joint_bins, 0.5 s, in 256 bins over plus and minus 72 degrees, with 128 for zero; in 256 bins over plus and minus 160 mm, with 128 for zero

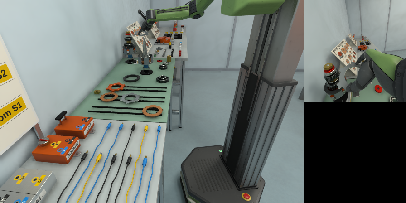R joints 1 59 82 -75 136, 442 -700 1061, 53 -43 -73, -50 -86 13, 51, tips 15 3 125, 16 93 126, 6 45 63, -10 42 56. Torso joints 840. Base. Camera 493 761 1303, -6 -86 -51, -99 10 -4

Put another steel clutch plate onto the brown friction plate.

114 133 171 110 130 96 128 128 128 128 128 128 128 128 128 128 128 128 128 128 128 128
